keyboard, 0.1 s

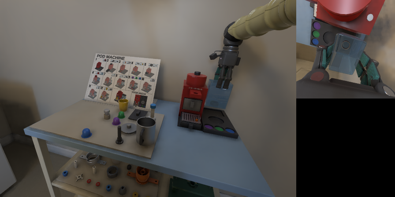R 375 157 647, 0 100 1, 25 0 97, 70. Camera 341, 2 38 93, 100 -7 0

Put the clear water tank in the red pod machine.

> f7 x11
